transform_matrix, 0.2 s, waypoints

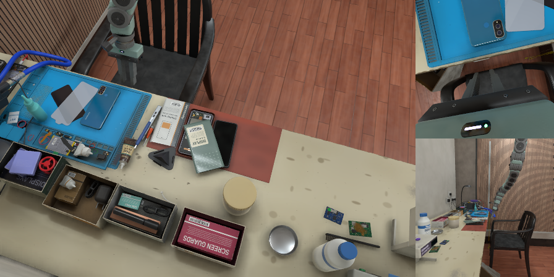R -287 -224 41, 0 -30 -95, -100 0 1, 28. Camera 206 -810 966, -14 43 -89, 95 31 0
matrix: 0.003 -1.000 -0.004 -0.287 -0.954 -0.002 -0.301 -0.224 0.301 0.005 -0.954 0.041; gripper: 0.028

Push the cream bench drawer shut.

matrix: 0.001 -1.000 0.005 -0.287 -0.973 -0.002 -0.229 -0.201 0.229 -0.005 -0.973 0.071; gripper: 0.068
